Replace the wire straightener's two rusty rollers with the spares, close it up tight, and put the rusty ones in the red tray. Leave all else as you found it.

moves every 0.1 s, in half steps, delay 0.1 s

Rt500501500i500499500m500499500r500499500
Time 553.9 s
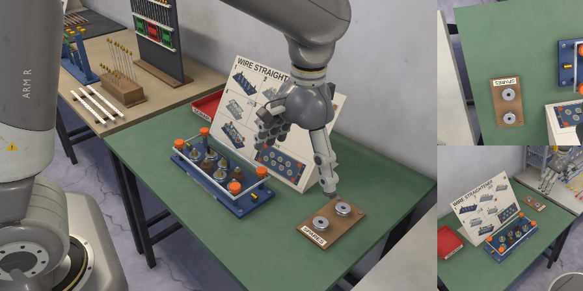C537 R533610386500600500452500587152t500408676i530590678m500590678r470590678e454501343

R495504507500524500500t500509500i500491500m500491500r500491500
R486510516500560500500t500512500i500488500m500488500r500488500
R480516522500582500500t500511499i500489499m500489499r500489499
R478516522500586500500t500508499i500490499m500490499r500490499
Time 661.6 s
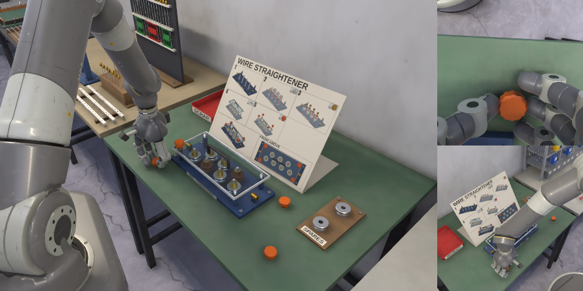C537 R441674466500600500437500578026t500477675i530516676m500526679r470516676e435529404

hold
hold
Rt500508498
Rt500504499m500494498
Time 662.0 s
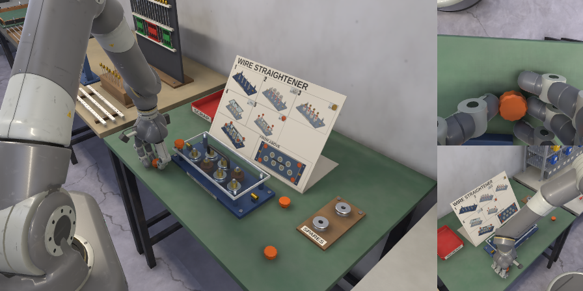C537 R441675466500600500437500578026t500477675i530516676m500526679r470516676e435529404

Rt500499500m500501500
Rt500498500i500502500m500502500r500502500
Rt500497500i500503500m500503500r500503500
Rt500496500i500505500m500503500r500505500
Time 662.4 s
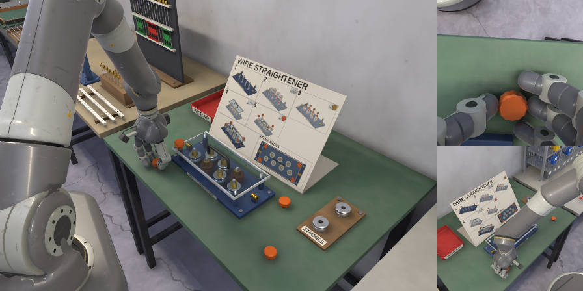C537 R441675466500600500437500578031t500474676i530518676m500529679r470517676e435529404

Rt500491500i500512501m500507500r500513501
Rt500490500i500514501r500515501
Ri500512501m500504499
Ri500507501m500501499r500507501
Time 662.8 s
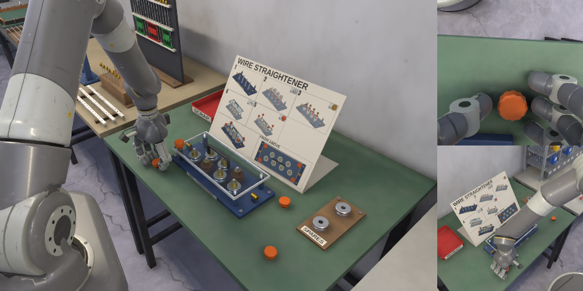C537 R441675466500600500437500578046t500466676i530531677m500535679r470531677e435529404

hold
R500488498e491492495
R500468498i500501500r500501500
R500452500
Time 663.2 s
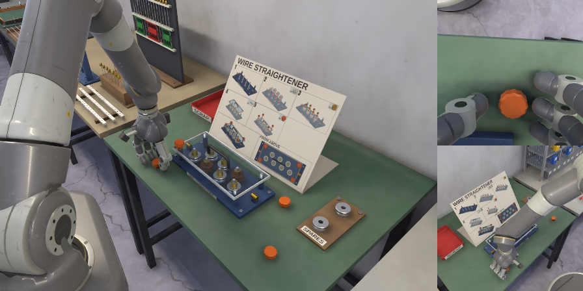C537 R441671466500600500437500578047t500464676i530534678m500535678r470534678e434527402

R500448500r500501500
R500448500
R500448500
R500450500498506500500
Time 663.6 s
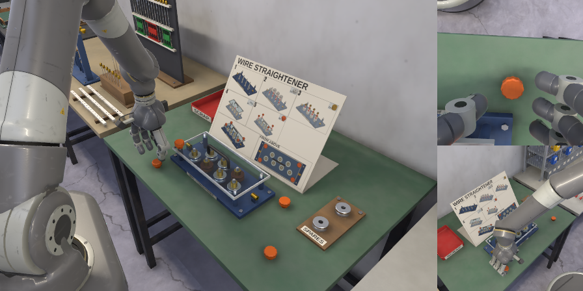C537 R441660466500600500437500578047t500464676i530534678m500535678r470534678e433521396

R500456500500516500500
R500466502500544500500
R502478500498582500500
R506486501498604500500
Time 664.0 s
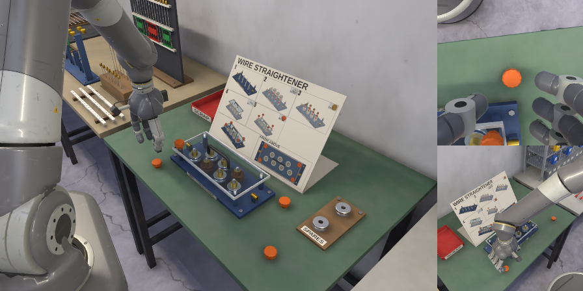C537 R442652466500600500468500595047t500464676i530534678m500535678r470534678e430518393

R508488501500610500500
R510488503500610500500e462502502
R512490503500610500500e460504504
R515492505500608500500
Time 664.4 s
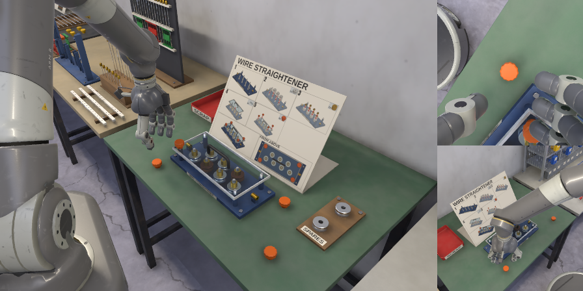C537 R444650467500600500550500587047t500464676i530534678m500535678r470534678e422518393

R519492504500608500500
R522494504500610500500
R525496506500610498500
R525498506500610498500
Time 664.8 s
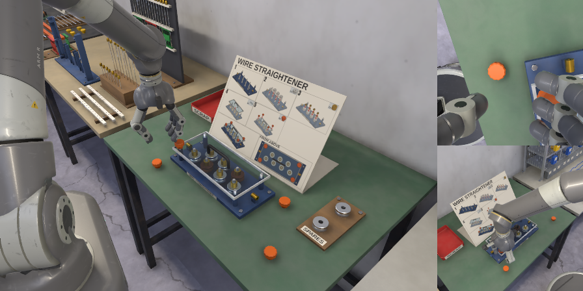C537 R448648468500600500598500520047t500464676i530534678m500535678r470534678e416521395

R527500505500608500500e466522518
R527500505500608500500
R527500505500608500500
R525502506500610498500
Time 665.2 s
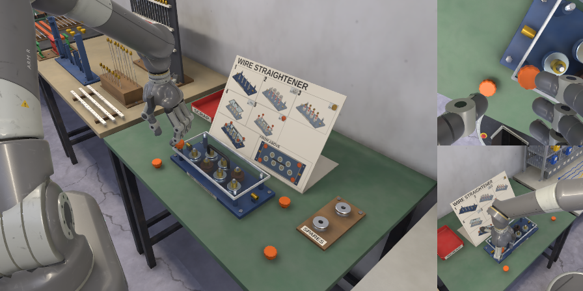C537 R454648469499600500580500440047t500464676i530534678m500535678r470534678e409526400

R521504506500610498500
R517506504500608500500
R516508502502608500500
R514510503500610498500
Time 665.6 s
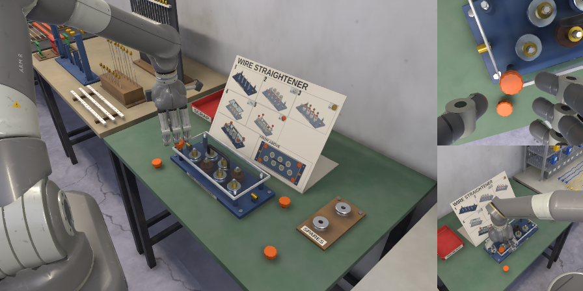C537 R458649470499600500509500400047t500464676i530534678m500535678r470534678e402533404

R510510503500610498500
R506512503500608500500e458552520
R506514499500608500500
R504520500500584500500
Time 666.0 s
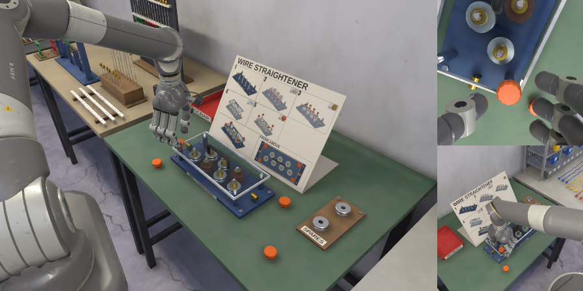C537 R460652471500600500431500427047t500464676i530534678m500535678r470534678e393545409

R502530500500546500500
R502530498500520500500
R500522498
R498512500
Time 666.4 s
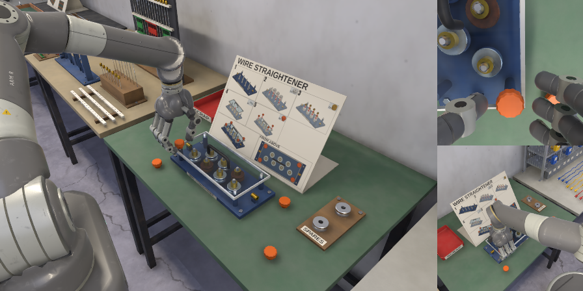C537 R460658471500600500417500445047t500464676i530534678m500535678r470534678e391551412

hold
hold
hold
Rt500505500i500495500m500495500r500495500
Rt500512500i500488500m500488500r500488500
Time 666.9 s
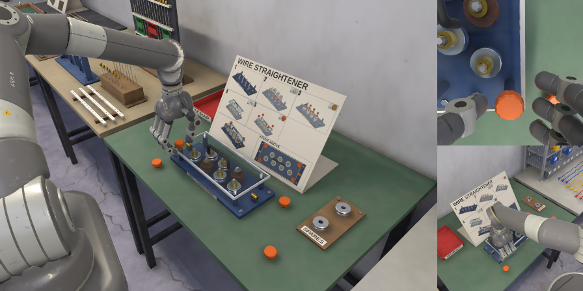C537 R460658471500600500417500444046t500464676i530534678m500534678r470534678e391551412

Rr500488500
Rt500511500i500488500m500488500r500488500
Rt500502500i500499500m500499500r500499500
Rt500506498i500499499m500498499r500499499
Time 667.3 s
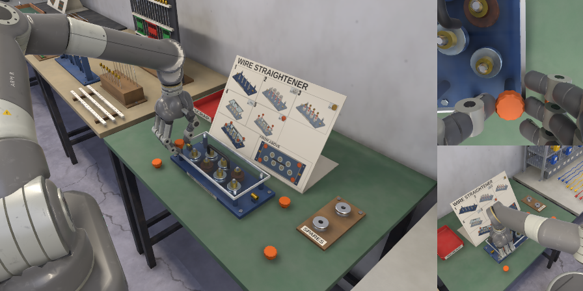C537 R460658471500600500417500444028t500473676i530521678m500524679r470521678e391551412

Rt500512495i500498498m500495497r500498498
Rt500514494i500496498m500493497r500496498
R500500498500492500500t500515494i500494498m500490497r500494498
R498498498500458500500t500514495
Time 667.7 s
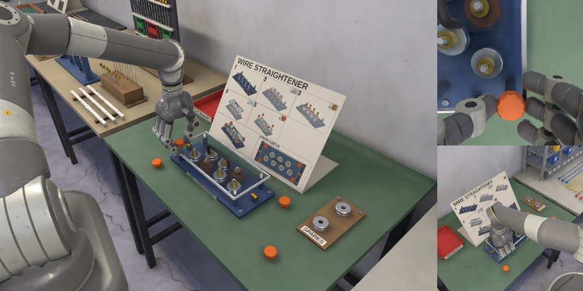C537 R461659471500600500418500442026t500475675i530519676m500525678r470519676e392551412

R498498498500422500500t500513496i500497500
R500498498500398500500
R498498496500384500500
R500498496500382500500
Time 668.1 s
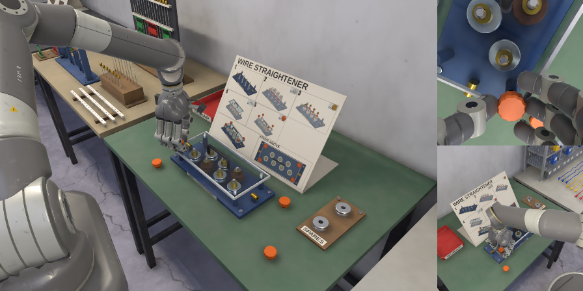C537 R460659471500600500476500403026t500476675i530516676m500525678r470516675e399542410

R500498496500382500500t500513496i500499500m500489497r500499500
R500498496500380500500
R502498496500380502500m500488497
R502498498500382502500e547472487
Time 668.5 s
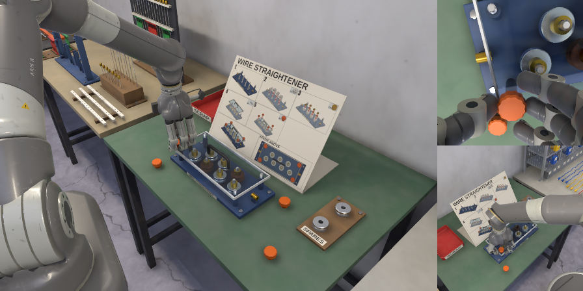C537 R460658471500600500562500421026t500476675i530515676m500526678r470515675e410534407

R502498498500382500500
R502500498500382500500t500513496i500499500m500487497
R504500498500382502500
R504498500500382502500
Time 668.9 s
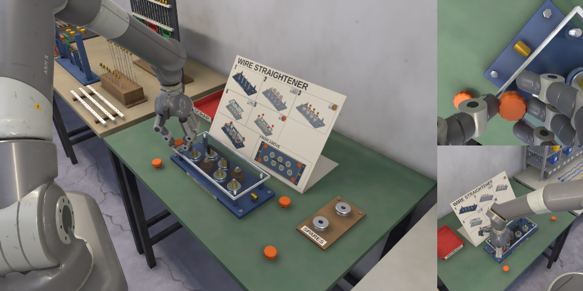C537 R460658471500600500600500500026t500476675i530515676m500526678r470515675e420529404

R502500500500384500500
R502500502500384500500
R502500502500382502500
R502500504500382502500t500513495m500485496r500498500e543492490
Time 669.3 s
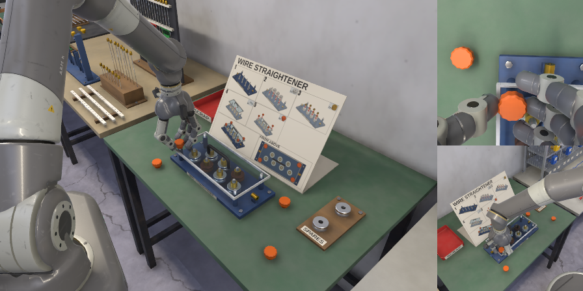C537 R460658470501600500563500578026t500477675i530514676m500526678r470515675e430526401

R500500504500384502500
R500500504500382502500
R500500504500382502500
R498500504500386500500
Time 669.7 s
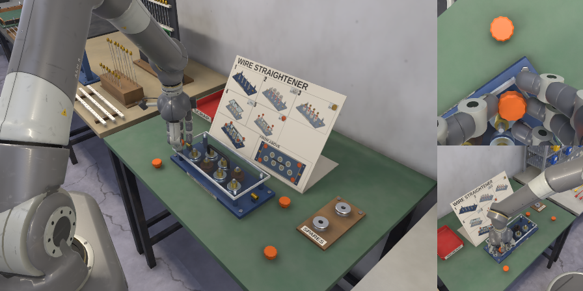C537 R461658470500600500478500598026t500476676i530514676m500526678r470513675e440525399

R496500504500388500500
R496500502500388500500e531502493
R496500502500388500500
R496500502498388500500
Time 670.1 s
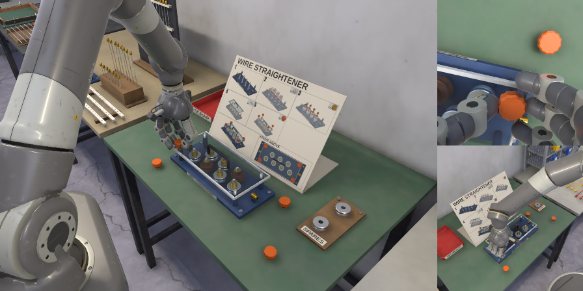C537 R461658471501600501412500547026t500476676i530514676m500525678r470513675e447525397

R496500500498388500500
R496500500500388500500
R496500498500388500500
R496500498498390500500e529508493
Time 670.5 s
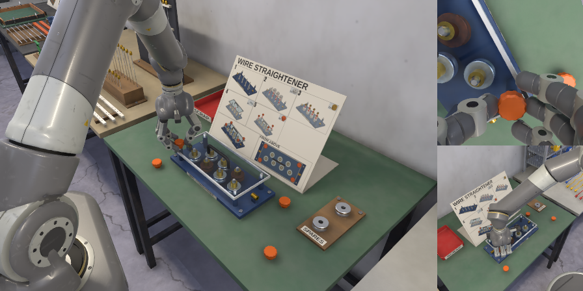C537 R461658471500600501407501464026t500476676i530514676m500525678r470513675e456526395

R496500498498392500500
R496500498500418500500
R496500496500462502500
hold
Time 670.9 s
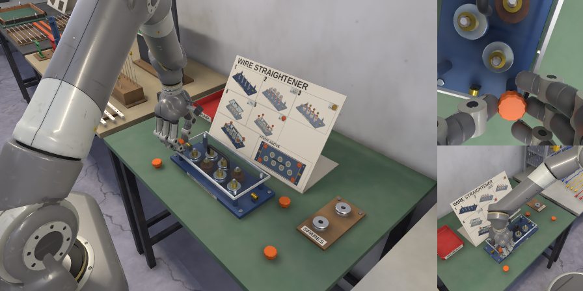C537 R461658471500600500442500419026t500476676i530514676m500525678r470513675e461528393

R498500496500500500500
hold
R500500500
hold
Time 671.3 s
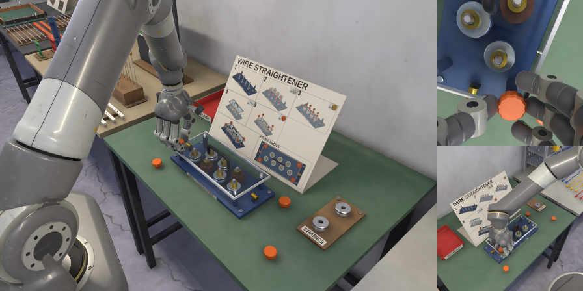C537 R461658471500600500442500418026t500476675i530514676m500526679r470513675e461528393

hold
hold
R498500496500506500500t500508498m500491498
R496500496500516500500t500501500m500498500
R496500496500542500500t500499500i500501500m500501500r500501500
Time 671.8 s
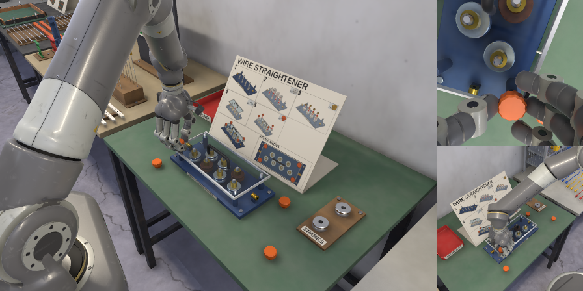C537 R461658471500600500439500420026t500476676i530514676m500526679r470513675e461528394

R498502496500568500500t500498499i500503500m500503500r500503500
R498502498500590500500t500497499i500505500m500504500r500505500
R500502498500606500500t500495500i500510501m500506500r500510501
R500500498500612500500t500493500i500512502m500504500r500513502
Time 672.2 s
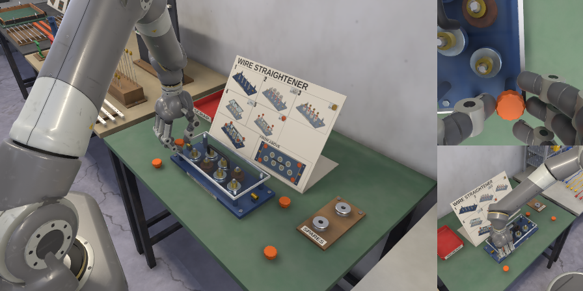C537 R460658471500600500406500465034t500472676i530517676m500529679r470516675e455526395

R500498498500612500500t500493500i500510502m500501499r500511502
R500498500500612500500t500497500i500507501r500508502
R500500500500612500500t500501500e457496512
R500500500500610500500t500502500
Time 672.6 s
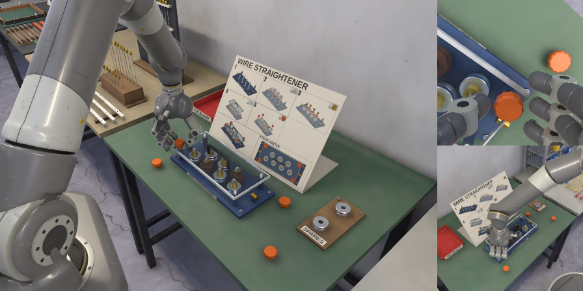C537 R460658471500600500413500548041t500466676i530529678m500531678r470529678e447525397

R500498500500610500500
R502498500500612500500r500501500
R502500500500614500500
R500500500500616500500
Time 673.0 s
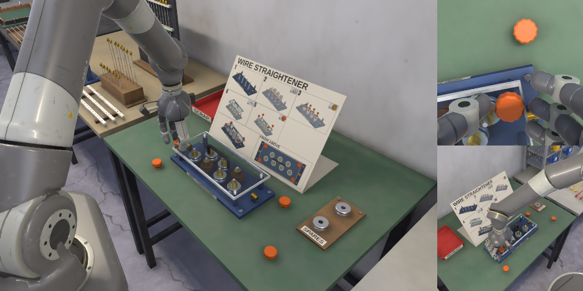C537 R460658471500600500480500598040t500467676i530530678m500530678r470530678e439525399

R500500500500618500500
R500500498500616500500e451508513
R500500498500616500500
R498500500500616500500
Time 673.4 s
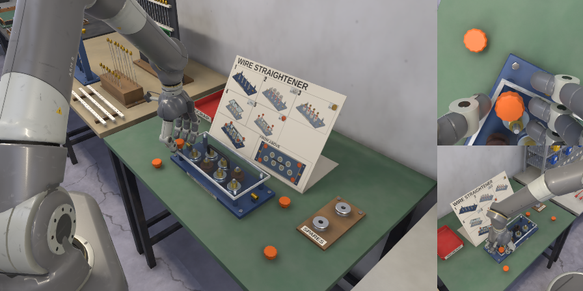C537 R460658471500600500564500577040t500467676i530530678m500530678r470530678e429526401

R500500500500616500500
R502500500500618500500
R500500498500618500500
R500500500500616498500
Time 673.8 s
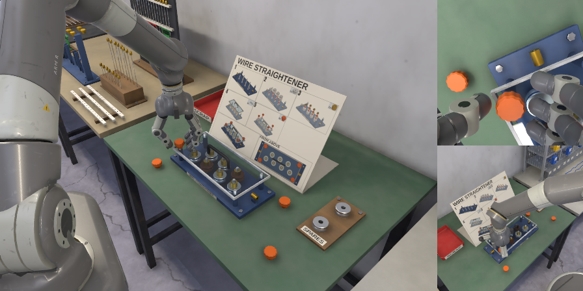C537 R460658471500600500600500497040t500467676i530530678m500531678r470530678e420529404

R500500500500616498500
R500500500500616500500e447526513
R500500498500616500500
R500500500500616500500
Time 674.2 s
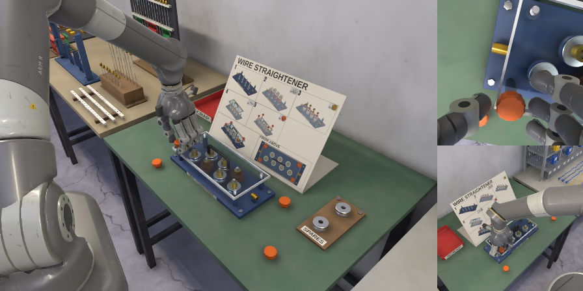C537 R460658471500600500560500420040t500467676i530530678m500531678r470530678e408535407

R500500500500616500500
R500500500500616500500
R500500500500616500500
R500500500500616500500
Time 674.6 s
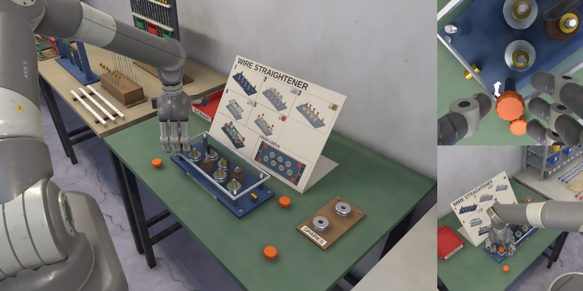C537 R460658471500600500475500403040t500467676i530530678m500531678r470530678e398542409

R500502500500616500500
R500502500500586500500
R500500500500538500500
hold
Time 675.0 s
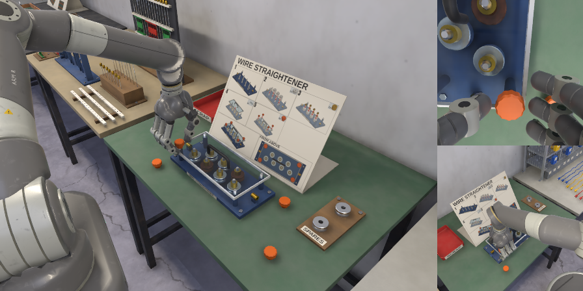C537 R460658471500600500417500444040t500467676i530530678m500531678r470530678e392550411

hold
Rt500501500m500499500r500499500
Rt500509500i500492500m500491500r500491500
Rt500512500i500489500m500488500r500488500
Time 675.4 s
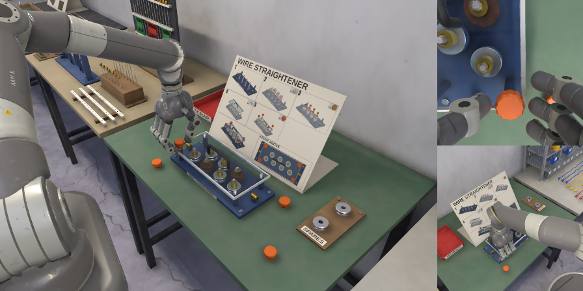C537 R460658471500600500417500444036t500469676i530529678m500529678r470529678e392550411

Rt500501500i500500501m500499500r500499500
Rt500504498i500499499m500499499r500499499
Rt500508497i500499499m500496498r500499499
Rt500512496i500495498m500494498r500496498
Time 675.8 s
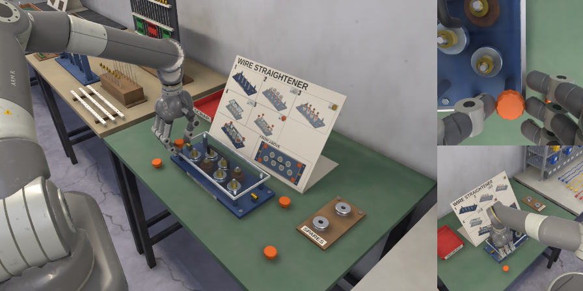C537 R460658471500600500417500444029t500473675i530524677m500525678r470523678e392550411

R500500498500476500500t500510497
R500500498500438500500t500510497i500497499m500493498r500496499
R500500496500408500500i500498500
R500498496500390498500
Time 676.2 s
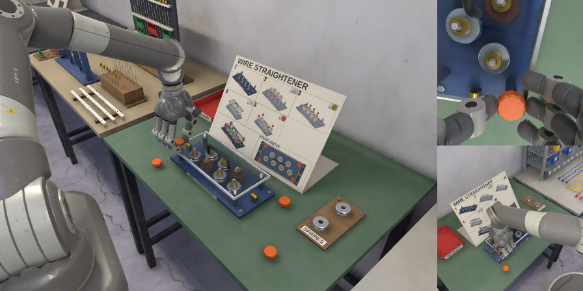C537 R460658471500600500446500416027t500475675i530520676m500526678r470519676e397545410

R500498496500384498500t500510497m500492498e537462488
R500500496500382500500i500499500
R500500498500380500500
R502498498500380500500
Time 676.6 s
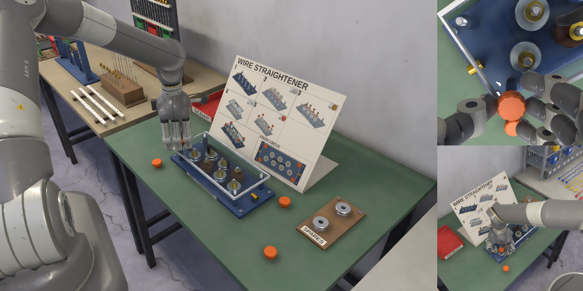C537 R460658471500600500532500405027t500476675i530519676m500526678r470518676e406536407

R502498498500382500500i500499500m500491498
R502500498500382500500r500499500
R502500498500382500500
R502500500500382500500
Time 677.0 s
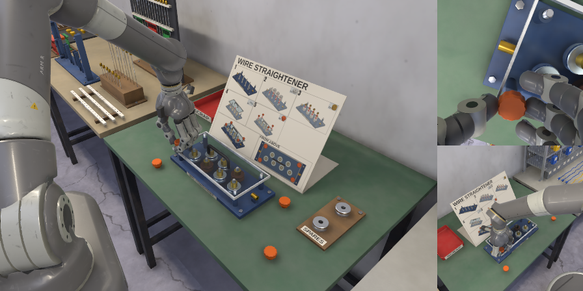C537 R460658471500600500594500466027t500476675i530518676m500526678r470518676e417530404

R502500500500382500500
R502500502500382500500
R502500502500382500500e541490490
R502500502500382502500
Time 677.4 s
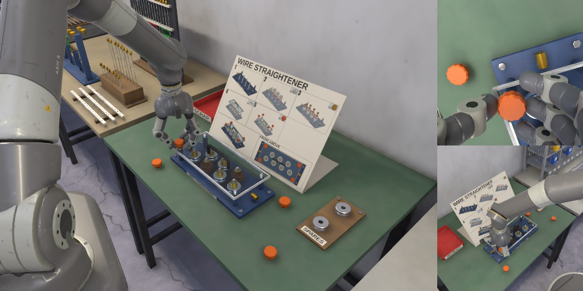C537 R460658471501600500585500552027t500476675i530518676m500526678r470517676e427527402

R500500504500382502500
R500500504500382500500
R500500504500382500500
R498500504500382502500
